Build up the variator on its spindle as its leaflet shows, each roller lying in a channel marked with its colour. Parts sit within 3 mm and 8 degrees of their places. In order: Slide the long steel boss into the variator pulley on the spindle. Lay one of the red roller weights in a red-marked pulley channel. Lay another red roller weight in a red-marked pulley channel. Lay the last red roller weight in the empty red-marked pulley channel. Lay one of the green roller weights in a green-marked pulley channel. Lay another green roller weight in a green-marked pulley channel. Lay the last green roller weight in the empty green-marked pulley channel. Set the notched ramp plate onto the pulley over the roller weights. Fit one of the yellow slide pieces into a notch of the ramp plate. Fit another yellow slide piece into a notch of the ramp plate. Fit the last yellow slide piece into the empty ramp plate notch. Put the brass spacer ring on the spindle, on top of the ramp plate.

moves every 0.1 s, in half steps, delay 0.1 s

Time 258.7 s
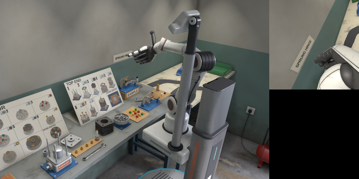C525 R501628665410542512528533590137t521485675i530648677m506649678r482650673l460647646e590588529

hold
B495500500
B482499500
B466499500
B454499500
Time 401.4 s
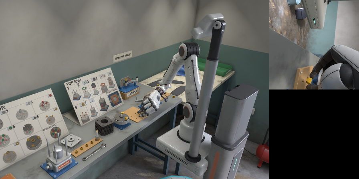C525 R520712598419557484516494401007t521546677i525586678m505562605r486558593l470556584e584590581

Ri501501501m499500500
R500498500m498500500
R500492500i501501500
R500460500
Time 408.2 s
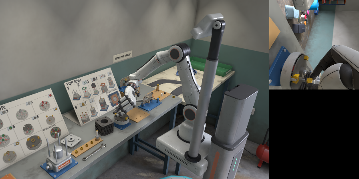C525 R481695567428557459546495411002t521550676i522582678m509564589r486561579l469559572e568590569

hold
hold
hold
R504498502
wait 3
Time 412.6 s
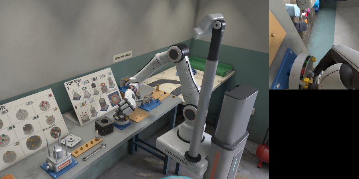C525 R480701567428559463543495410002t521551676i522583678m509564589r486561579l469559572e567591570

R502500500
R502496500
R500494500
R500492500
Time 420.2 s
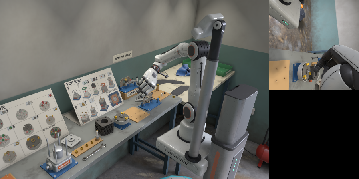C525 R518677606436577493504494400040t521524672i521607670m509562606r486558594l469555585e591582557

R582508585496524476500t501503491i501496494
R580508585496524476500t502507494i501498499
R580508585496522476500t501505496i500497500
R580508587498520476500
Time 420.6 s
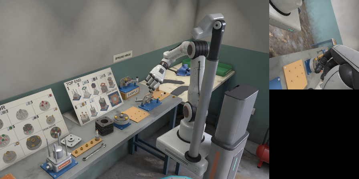C525 R539679627451587500483490402025t523534656i524598656m509562606r486558594l469555585e593584568

R580510587498520476500t500501499i500498500
R580512585498520474500
R578522587496520474500t501503500
R576532586494518476500t500502500i500498499m500500499r500500499
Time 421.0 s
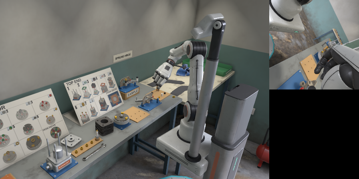C525 R555681643465593503469491405022t523535655i524596657m509562606r486558594l469555585e594588578

R576542584494516476500t501504499i501495498m500500496r500500497l501501497
R573546580496514476500t500501500i500499500m500501500r500499500l501500500
R573546580498514476500i500501500m500500502
R571546580498516476500i500502501
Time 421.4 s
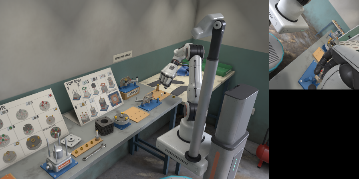C525 R572690661481598500457491410018t524539654i524593656m509562603r486557592l470556583e597597595

R569548580500514478500i500501500
R565552572502512480500
R543556548503508486500
R520556520503504492500
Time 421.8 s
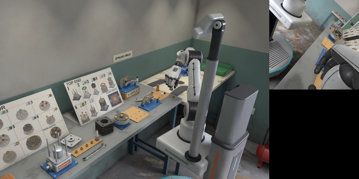C525 R588701678496600498447496416019t524538655i524595656m509561606r486557594l470555584e601611610

R505536506
hold
hold
hold
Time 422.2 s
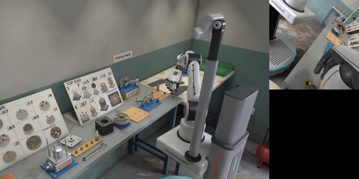C525 R591709681499600498445498417019t524538655i524595656m509561606r486557594l470555584e601616613

R500498496502500500500
hold
R500510498
R498530498
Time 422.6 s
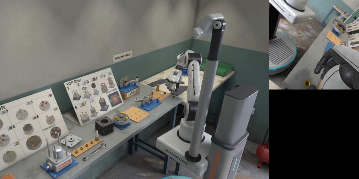C525 R591709681499600499445499417019t524538655i524595656m509561606r486557594l470555584e601615613

R498544496502500498500
R498538496
R498528496
R500522498
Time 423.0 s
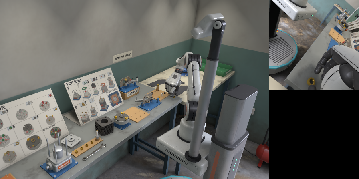C525 R591717681500600500445500417019t524538655i524595656m509561606r486557594l470555584e601617614

R500514498
hold
R500500498
hold
Ri499500502
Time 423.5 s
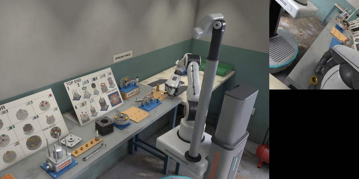C525 R591720681500600500445500417019t524538655i524595655m509561606r486557594l470555584e601618615

Rt501506500i500496501
hold
Rt500504500i500495501
Ri501496501
Rt500501500i501496501
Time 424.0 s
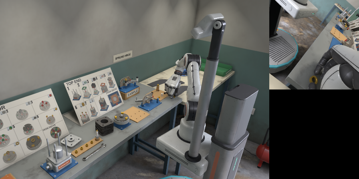C525 R591720681500600500445500417011t524543655i525590656m509561606r486557594l470555584e601618615

R502502498t500502500i500495500
Rt500503500i500495500
Rt500504500i500496501
Rt500501499i500499500
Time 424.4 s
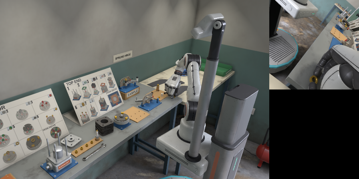C525 R591720681500600500445500417007t524545655i525586656m509561606r486557594l470555584e601618615

Rt501504497i501496498m500500496r500501497l500501497
Rt501508496i501492496m500499495r500500496l501500496
Rt501509496i501492496m500500495r500500496l501501496
Rt501509497i502491497m500500495r500500496l501501496
Rm500500495r500500496
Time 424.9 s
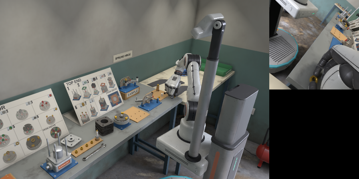C525 R591720681500600500445500417006t525546654i525585655m509561601r486557590l470556581e601618615

Rm500500496r499501496l500501497
Ri501491496m500500496r499501496l500500497
Rm500500496r500501496l500501497
R500496498m500500496r500501496l500501497
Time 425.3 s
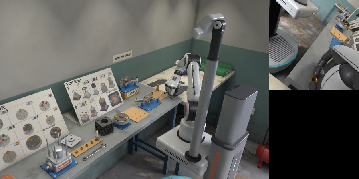C525 R591720681500600500445500417006t525546654i526585656m509561595r486557585l470558576e601618615

R500488498
R500478498m500502498r499502498l500501498
R500470498t501511496i502490496m500502498
R497462492
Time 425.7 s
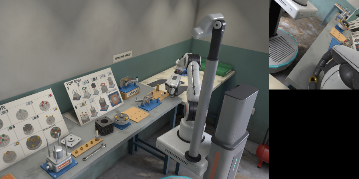C525 R591718681500600500445500417006t525546654i526584656m509562591r486559581l469559573e601617614

R495456486498502500500m500501499r500502499
R483454469496506500500
R471462448494510499500
R459468427492514497500
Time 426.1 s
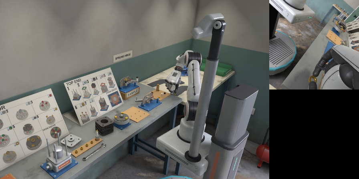C525 R589710678500600499443499418006t525547655i526584656m509564589r486561580l469559572e600612610

R450470412490516497500
R443470401492518497500
R438470393492518497500
R436470391494518497500
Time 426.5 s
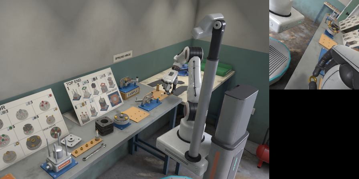C525 R579703660503600494434498425006t525547655i526584656m509564589r486561580l469559572e597599597

R432472390496516496500
R428478394498512496500
R421486399498510496500
R415490401498508498500
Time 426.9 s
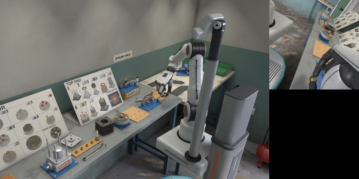C525 R564698637507599492426500433006t525547655i526584656m509564589r486561580l469559572e593587577

R411492404500506498500
R411494404502502498500
R413494403504500500500
R411494404504498502500
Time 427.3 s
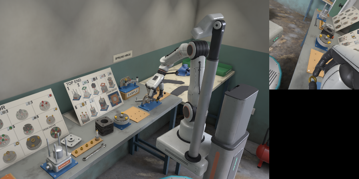C525 R545696616511599493423504436006t525547655i526584656m509564589r486561580l469559572e591582560

R411494404504496504500
R407494408505494506500
R402496416505494508500
R397498423505496508500
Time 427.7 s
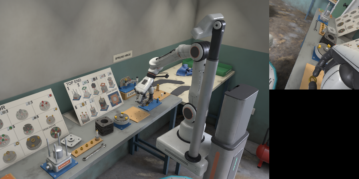C525 R526695596512599498425508434006t525547655i526584656m509564589r486561580l469559572e593581549

R395498425503496508500
R395496429503498510500
R396496433503500510500
R410504442501500510500
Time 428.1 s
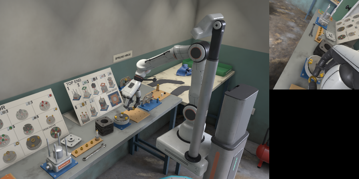C525 R503695580510599503427509432006t525547655i526584656m509564589r486561580l469559572e591581548

R438518459
R466522477499502506500
R485510491499502506500
hold
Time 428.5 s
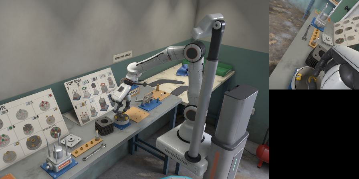C525 R488698571507600504427508432006t525547655i526584656m509564589r486561580l469559572e584582550

R502498502
hold
R500502502496500498500
R498506504487500493500
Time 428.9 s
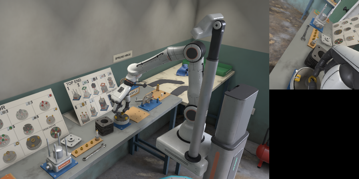C525 R488698571505600504426506433006t525547655i526584656m509564589r486561580l469559572e585582550

R497510506487500491500
R498508504
R502506500
R504504500500500500500
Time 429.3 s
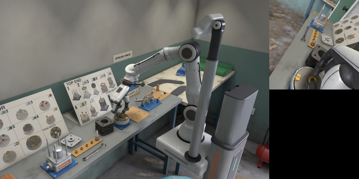C525 R487700571510599497427505432006t525547655i526584656m509564589r486561580l469559572e579583554

R502506500
R500506500
R502506500
hold
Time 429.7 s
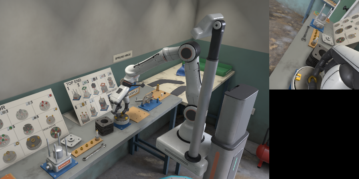C525 R487702571510599497427505432006t525547655i526584656m509564589r486561580l469559572e578583554

hold
Rt501505498i501495498
Rt500500499i500499500
Rt500499500i500501500
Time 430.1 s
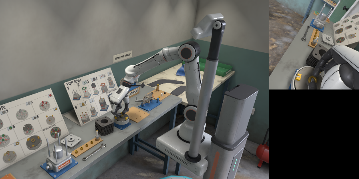C525 R487702571510599497427505432007t525546655i526584656m509564589r486561580l469559572e578583554

Rt500498500i500502500
Rt500497500i500503500
Rt500497500i500503500
Rt499492500i498509500m500499506r500499502l501498503
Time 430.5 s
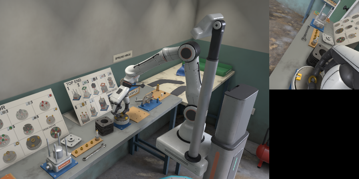C525 R487702571510599497427505432010t525544655i526586656m509564589r486561580l469559572e578583554

Rt499494500m500499508r500497509l501496505
Rm500500508r500499507l500499506
Rm500500508r500499504l500499504
Rm500499507r500500503
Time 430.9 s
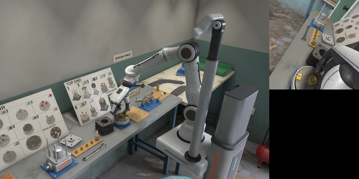C525 R487702571510599497427505432020t524537655i524595656m509563598r486559587l469557578e578583554

Rt500501500m500499506l501500502
R504480500r500500503l501500502
R510446497r500500503l501500502
R524426494r500500503l500500502
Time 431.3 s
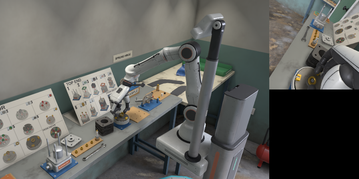C525 R488699571510599497427505432019t524538655i524595656m509562605r486558590l470556581e579583554

R545430486r500499502l500500503
R560440480r500499502
R564444480
R564444480
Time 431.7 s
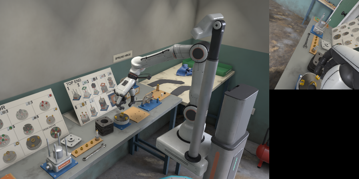C525 R497685568509600497427505432019t524538655i524595656m509562605r486557594l469556584e592581546

R564444480
R551458483
R525482492
hold
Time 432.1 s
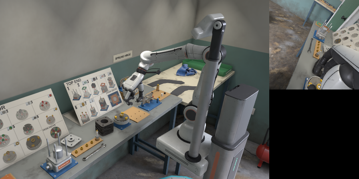C525 R509674564508600498426504432019t524538655i524595656m509562605r486557594l469556584e606581537

hold
hold
hold
hold
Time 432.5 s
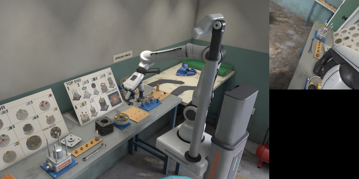C525 R509675564510599497427505432019t524538655i524595656m509562605r486557594l469556584e606581537

hold
hold
hold
hold
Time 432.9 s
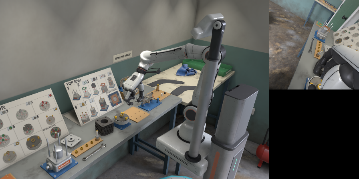C525 R509675564510599497427505432019t524538655i524595656m509562605r486557594l469556584e606581537

hold
hold
hold
hold
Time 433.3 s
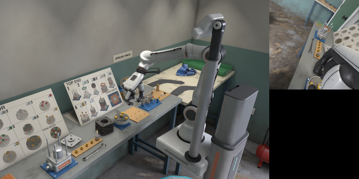C525 R509675564510599497427505432019t524538655i524595656m509562605r486557594l469556584e606581537

done
